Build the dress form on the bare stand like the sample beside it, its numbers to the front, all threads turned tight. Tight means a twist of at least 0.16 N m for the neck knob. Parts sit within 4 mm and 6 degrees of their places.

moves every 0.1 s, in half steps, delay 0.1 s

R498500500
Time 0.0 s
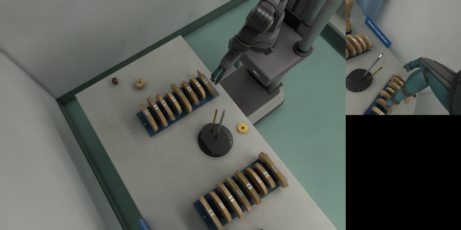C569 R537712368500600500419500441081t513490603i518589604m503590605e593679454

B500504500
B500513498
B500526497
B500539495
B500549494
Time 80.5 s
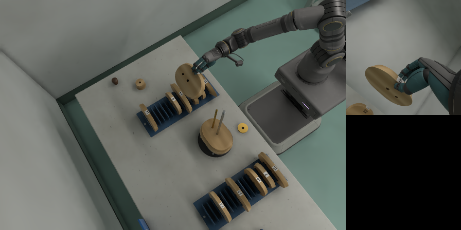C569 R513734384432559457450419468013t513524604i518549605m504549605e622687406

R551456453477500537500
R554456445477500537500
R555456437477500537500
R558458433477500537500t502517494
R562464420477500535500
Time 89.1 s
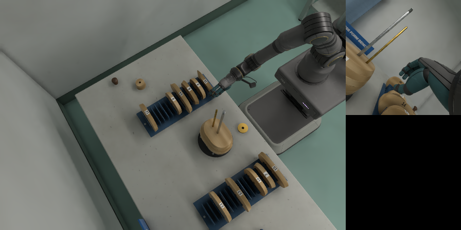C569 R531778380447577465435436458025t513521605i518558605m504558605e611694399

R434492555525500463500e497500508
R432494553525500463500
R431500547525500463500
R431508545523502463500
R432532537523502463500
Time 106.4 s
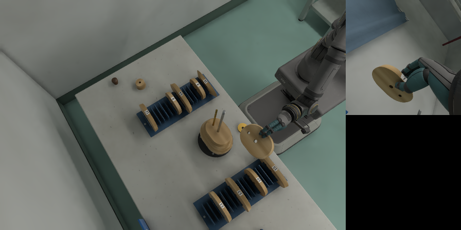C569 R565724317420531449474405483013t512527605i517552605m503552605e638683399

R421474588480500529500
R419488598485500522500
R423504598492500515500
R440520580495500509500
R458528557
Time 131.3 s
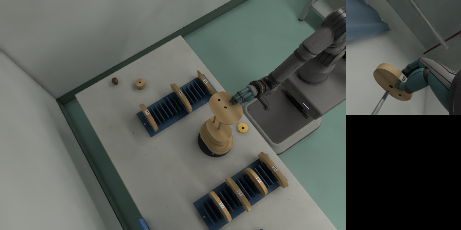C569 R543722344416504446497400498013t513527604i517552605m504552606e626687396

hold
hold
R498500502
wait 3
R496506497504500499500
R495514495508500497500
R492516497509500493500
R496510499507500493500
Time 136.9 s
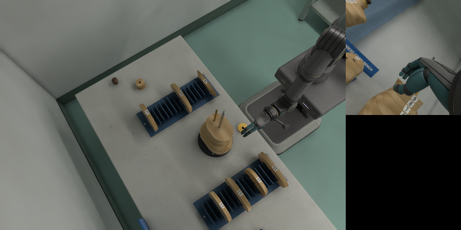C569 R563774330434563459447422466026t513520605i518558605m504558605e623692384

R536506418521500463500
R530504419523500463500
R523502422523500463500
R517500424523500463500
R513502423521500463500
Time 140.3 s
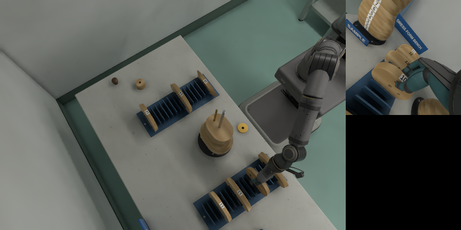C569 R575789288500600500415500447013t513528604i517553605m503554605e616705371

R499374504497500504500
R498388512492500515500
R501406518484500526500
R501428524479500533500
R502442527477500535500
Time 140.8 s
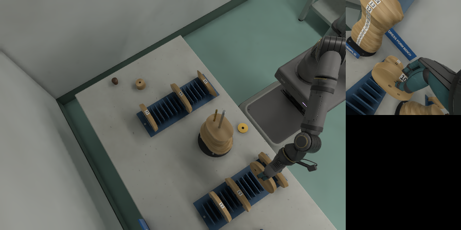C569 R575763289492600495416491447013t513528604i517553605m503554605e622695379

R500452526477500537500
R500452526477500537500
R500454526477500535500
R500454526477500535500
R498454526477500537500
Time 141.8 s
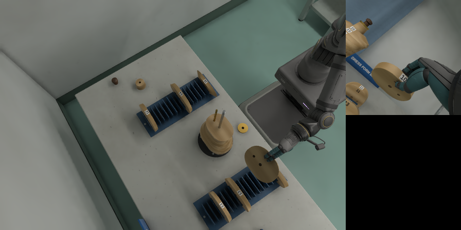C569 R573739300440571462440430462013t513528604i517553605m503554605e638685394

R475454545477500537500t501516494m500494497
R471456550477500537500
R464456557477500537500
R457454563477500537500
R450456568477500537500
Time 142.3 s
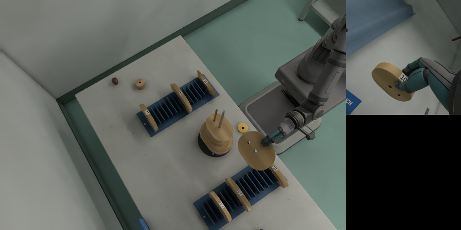C569 R567728311424543451464410477013t513528604i517553605m503553605e638684397

R445458573477500537500
R440466584479500533500
R434474596482500530500
R433490604487500520500
R435506602492500513500
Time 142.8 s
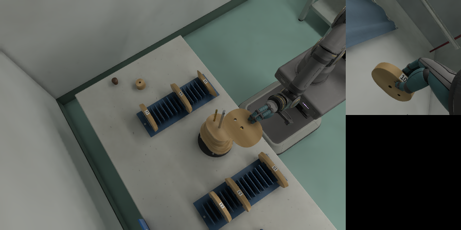C569 R555718328416512446490401494013t513528604i517553605m503553605e633684398

R448520583495500507500
R463528559
R480522529
hold
R497500504
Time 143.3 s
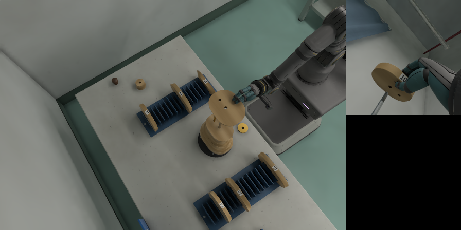C569 R544722345416504446497400498013t513528604i517553605m503553604e627686397

hold
hold
hold
R495508495502500500500
R493516493506500499500t500516495m501494498
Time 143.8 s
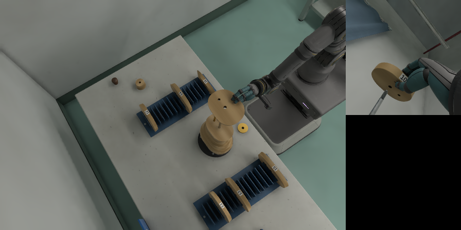C569 R544722346416504446497400498013t513528604i517553605m503553605e626686397

R493518493507498497500
R496512497507498493500
R500506502
R503504505
R505506505500500500500
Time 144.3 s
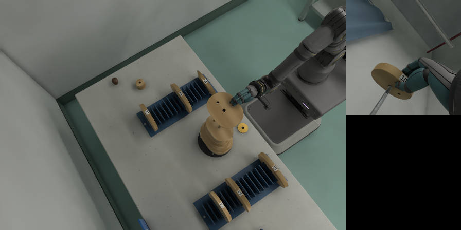C569 R543725345417509445494400493013t511527604i517553605m504554605e626687397

R504506503497500504500
R502512502495500509500
R498518500492500513500
R498516500492500511500
R498508500t503516494i500490497
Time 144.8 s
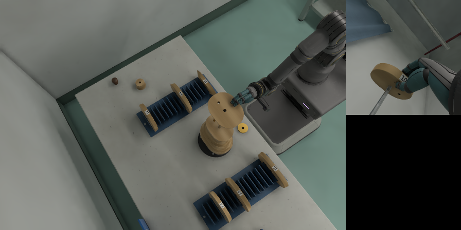C569 R544728345416503445499400496013t511527604i517552605m504554605e623688395

hold
hold
R500514500495504493500
R502532500490506488500
R502550500489506490500
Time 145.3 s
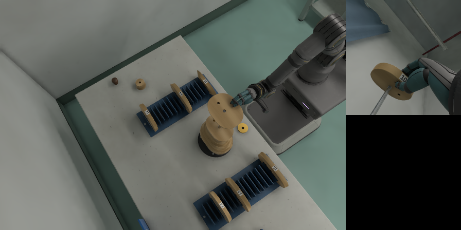C569 R544730345416502446499400499013t512528604i518553605m504554605e620690393

R500558500
R498552500
R500538502
R500524502
R500518502
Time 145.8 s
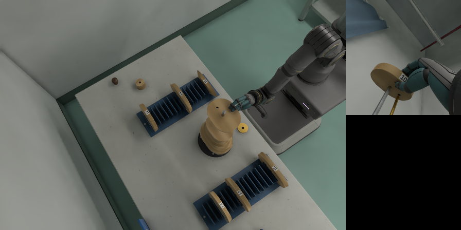C569 R544741345415502448496400503013t512528604i518553605m504554605e614695388

R498518500
R500516500
R500512500
hold
hold
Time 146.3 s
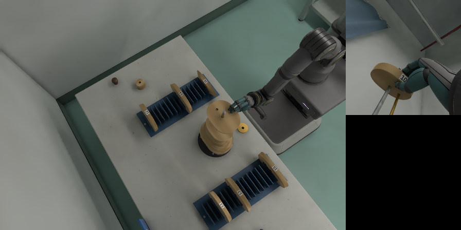C569 R544744345415502448496400503013t512528604i518553605m504554605e611698386

hold
Rt502512497i500492498m500495498
R500500502t501504499i500497499m500498499
R500504502t500499500i500501500m500501500
R498510500t500499500i500502500m500502500
R498526500505500493500t500499500i500502500m500502500
R496544499512498484500t500498500i500503500m500503500
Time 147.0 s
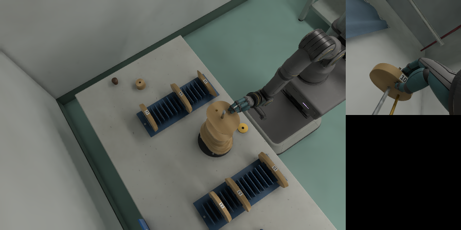C569 R544746345415502448496400503017t512525605i518554605m504555605e610699385

R494564499522498473500t500497500i500503500m500503500
R492574497527496469500i500502500m500502500
R494576497527496467500t500497500
R498568500524496471500
R513544510517498480500t501499500
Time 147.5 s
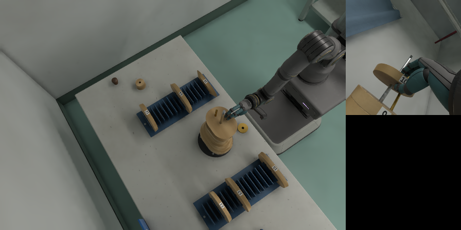C569 R543762344419529449475404486024t512521605i518557605m504558605e610700385

R530522514510500487500
R551510493508500485500
R566512463513500478500
R574516432518500470500
R577518416523500467500i500501500
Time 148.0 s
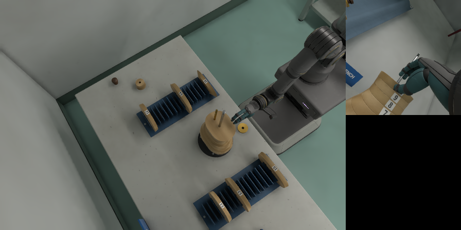C569 R553768342425546452461411476025t513521605i518557605m504558605e614696386

R572520409523500463500
R562518408523500463500
R545516407524500461500
R530512405524500461500
R517508408524500461500
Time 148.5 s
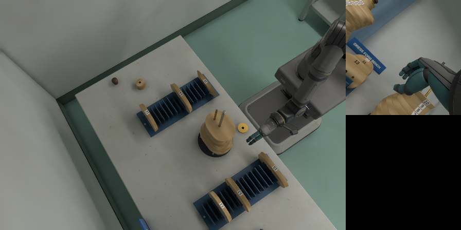C569 R568773321442573464438432461025t513521605i518558605m504558605e627690386

R507508408523500463500
R499506409523498463500
R495506408524498461500
R491508410524500461500
R487512407523500463500
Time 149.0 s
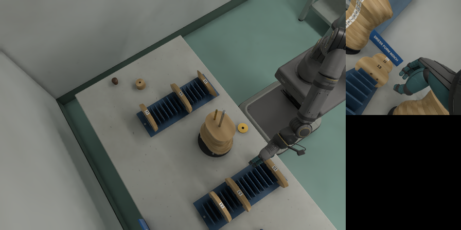C569 R569776300467592480422461451025t513521605i518558605m504558605e628692382

R476522410521498463500
R464532414521498463500
R453540431519498466500
R453540447516500472500
R467528473510500483500
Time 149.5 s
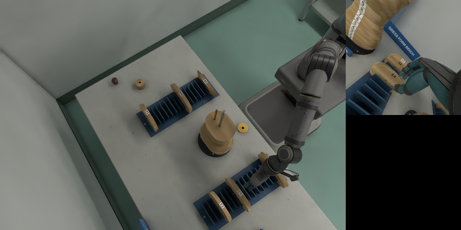C569 R564782281494600497416493446025t513521605i518558605m504558605e615708369

R483512490
hold
hold
hold
B501500500
B509500500
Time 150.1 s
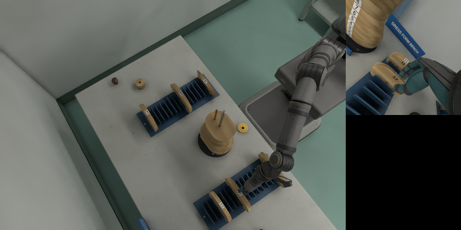C569 R561785279499600500416499446025t513521605i518558605m504558605e610717366

B524500500
B540500500
R494504499500500498500 B551500500
R496502499 B555500500
B552500500
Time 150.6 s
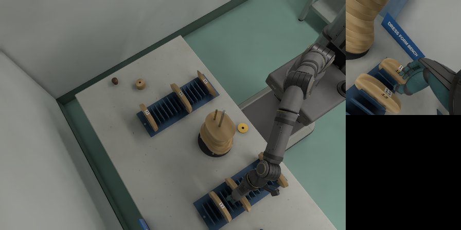C569 R546785270500600500416500446025t513521605i518558605m504558605e598717358

B542500500
B527500500
hold
hold
hold
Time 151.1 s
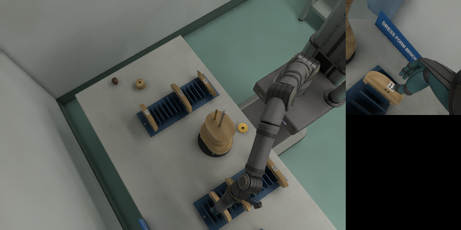C569 R533785261500600500416500446025t513521605i518558605m504558605e582717348

hold
hold
hold
hold
R501514504
R503530507
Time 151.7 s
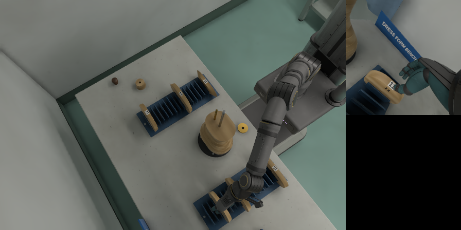C569 R534785261500600500416500446025t513521605i518558605m504558605e583717348

R503540507
R501540504
R500538502
R500536502
R500522502
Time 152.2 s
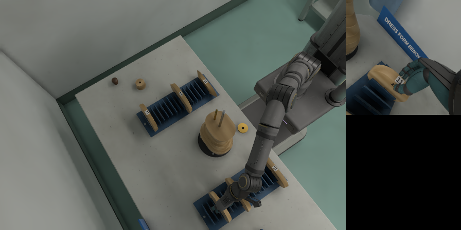C569 R534794262500600500416500446025t513521605i518558605m504558605e582719347

R500510502
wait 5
R500498502
hold
hold
Rt500506500i500496500m500495500
R500500502
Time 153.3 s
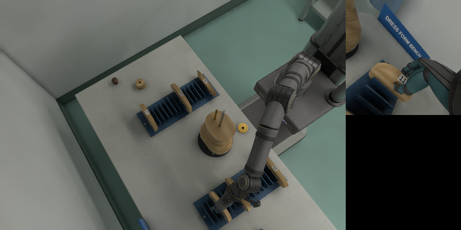C569 R534796262500600500416500446025t513521605i518558605m504558605e582720347

Ri500496500
Rt500505500i500496500m500495500
Rt500500499i500496500m499500500
Ri500497500
Rt501508498i500497499m500498499
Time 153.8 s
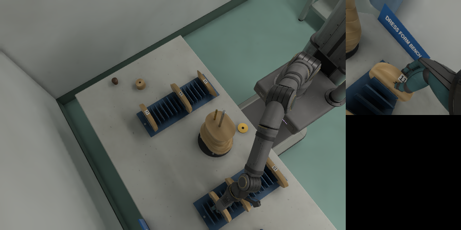C569 R534796262500600500416500446016t513525605i518553606m503553606e582720347

Rt501516495i499494497m501495498
Rt502521493i499490496m501494497
Rt502518494m500494498
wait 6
R500498502
R500494502
R500480502
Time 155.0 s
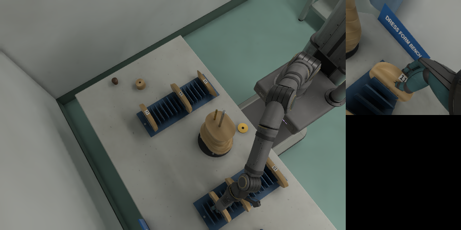C569 R534796262500600500416500446013t513528604i517553605m503553605e582720347

R500454502
R500426502
R498402502
R500392500
R500386502
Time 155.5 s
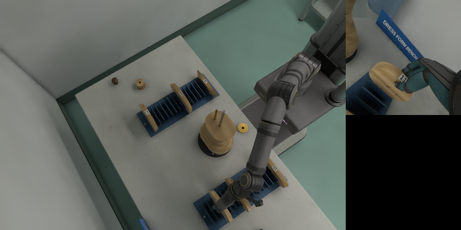C569 R535785262500600500416500446013t513528604i517553605m503553605e583716349

R500394502
R498404502
R498432502t501516494m501493497
R500462502
R500488502
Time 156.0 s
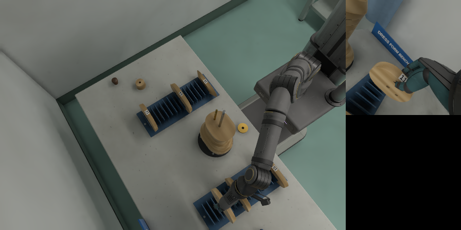C569 R534763262500600500416500446013t513528604i517553605m503553605e584711352

hold
hold
hold
B499500500
B491501500
B476501500
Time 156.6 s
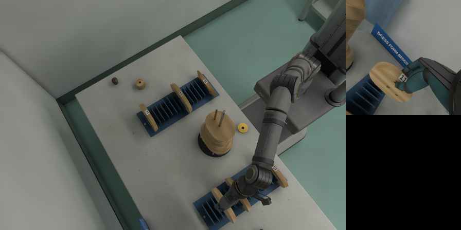C569 R535762262500600500416500446013t513528604i517553605m504553605e584711352

R504494503500500500500 B460502500
B449502500
B445503500
R500500502 B448503500
B459502500
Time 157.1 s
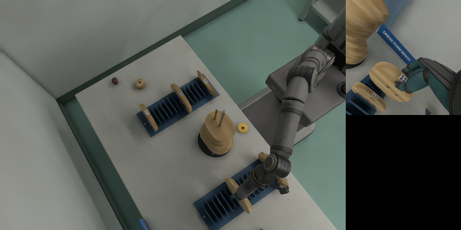C569 R552761272500600500416500446013t513528604i517553605m504553605e601711362

B474501500
hold
hold
hold
hold
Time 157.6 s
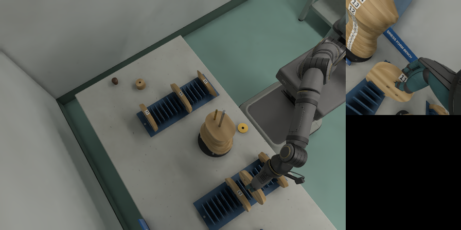C569 R562762278500600500416500446013t513528604i517553605m504553605e612711368

hold
hold
hold
R503484510492500511500
R507470521487500522500
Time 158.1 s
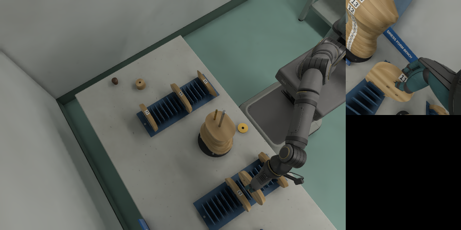C569 R562762278500600500416500446013t513528604i517553605m504553605e612711368

R511458534479500531500
R515456536477500535500
R515456538477500537500
R515456538477500537500
R513458538477500535500
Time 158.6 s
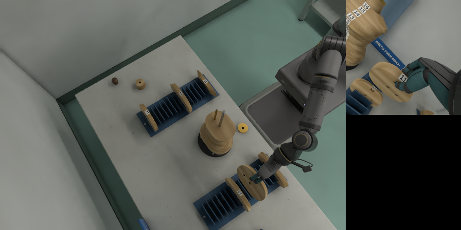C569 R564752285474595484420469449013t513528604i517553605m504553605e621696378

R513458536477500535500
R511458536477500537500
R511456538477500537500
R509456540477500537500t501515495
R504456541477500537500
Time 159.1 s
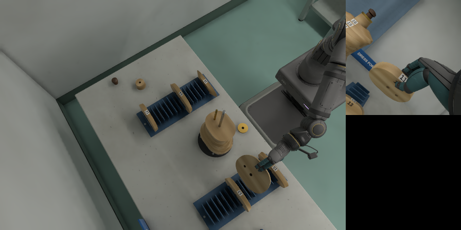C569 R566742293448579467433439457013t513528604i517553605m504553605e632688387

R500456544476500539500
R495456550474500539500
R492456555475500537500
R485456561475500537500
R479456566477500537500
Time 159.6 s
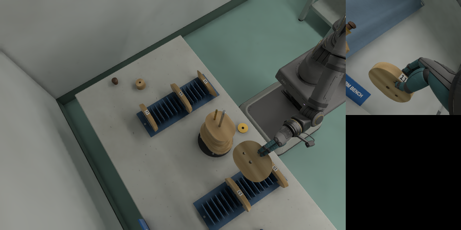C569 R565732304429553454455415472013t513527604i517553605m504553605e636685393

R472456571477500537500
R467456578477500537500
R462458585477500537500
R454464596479502535500
R449474606482502530500
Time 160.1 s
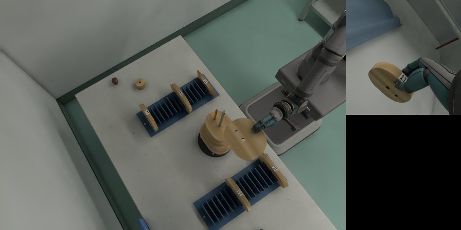C569 R558721321418521447483402489013t513527604i517553605m504553605e636684396

R445490613485500522500
R446504611490500515500
R457520591
R469526562497500504500
R483522532
